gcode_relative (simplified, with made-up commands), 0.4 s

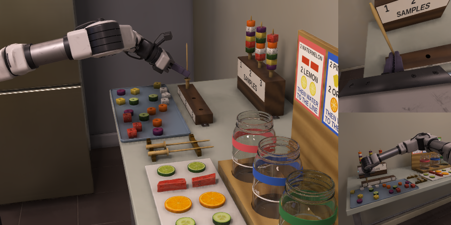R 797 398 92, 80 18 -57, 22 -98 0, 3. Base. Camera 839 -1265 643, -6 92 -39, 100 5 -4

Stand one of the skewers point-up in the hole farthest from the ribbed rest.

G91 G1 X0.0 Y0.1 Z-8.7 A0.0 B0.0 C0.0 S0.0
